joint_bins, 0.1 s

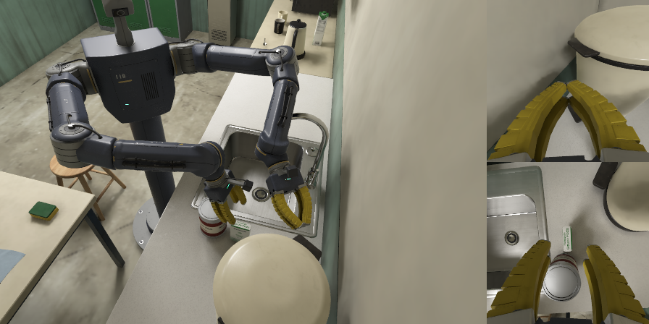R joints 99 4 -99 71 -108 76 9, 710 125 1095, 25 27 -93, 61 -79 -6, 60. L joints 110 32 -119 81 -151 39 72, 901 226 1220, 92 -11 -39, -12 -99 0, 0. Camera 1158 -120 1897, -58 34 -74, 46 89 5

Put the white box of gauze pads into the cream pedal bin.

124 127 127 126 127 122 119 137 128 128 127 128 128 128 129 0
